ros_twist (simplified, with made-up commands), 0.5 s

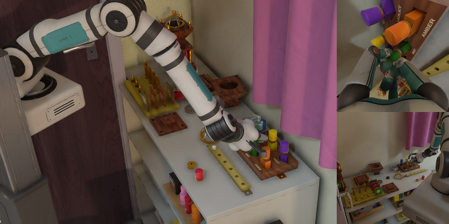R 512 -483 87, 74 8 -67, -30 93 -23, 20, tips 0 -16 147, -22 7 87, -9 -14 111, -10 18 148, -39 -13 146. Base. Camera -594 -1286 1115, 57 61 -55, 69 -72 -8

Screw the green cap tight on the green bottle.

twist: {linear: {x: -0.001, y: 0.008, z: 0.000}, angular: {x: 0.01, y: 0.00, z: -0.84}}
gripper: {position: 0.005}
thumb: {thumb_x: 0.000, thumb_y: 0.000, thumb_z: 0.000}
index: {index_x: 0.000, index_y: 0.000, index_z: 0.000}
middle: {middle_x: 0.000, middle_y: 0.000, middle_z: 0.000}
ring: {ring_x: 0.000, ring_y: 0.000, ring_z: 0.000}
little: {little_x: 0.000, little_y: 0.000, little_z: 0.000}
cmd_vel: {linear: {x: 0.000, y: 0.000}, angular: {z: 0.000}}
